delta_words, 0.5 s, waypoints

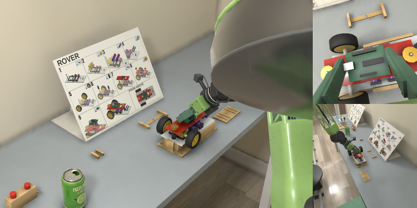R 141 890 1366, -50 77 40, 62 0 78, 67. Base. Camera 1794, 2 53 85, 100 -4 0

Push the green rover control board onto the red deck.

R down 5 tipaway 0 close 10 B500500500
